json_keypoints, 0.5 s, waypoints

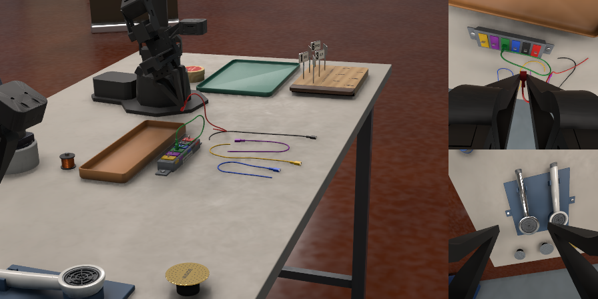R 395 -469 199, -1 1 -100, 1 100 1, 66. L 279 194 111, 43 5 -90, -24 97 -6, 8. Camera 1020 -1024 542, -44 83 -35, 89 46 -3
{"right": {"points": [397.0, -470.0, 319.1, 395.0, -511.9, 198.7, 395.9, -425.9, 199.5]}, "left": {"points": [227.8, 187.7, 219.8, 275.6, 207.8, 110.6, 282.5, 180.2, 112.3]}}

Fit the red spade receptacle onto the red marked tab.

{"right": {"points": [397.0, -470.1, 319.1, 394.9, -512.0, 198.7, 395.8, -426.0, 199.5]}, "left": {"points": [186.1, 197.3, 154.9, 270.0, 218.3, 71.1, 272.7, 198.4, 71.2]}}
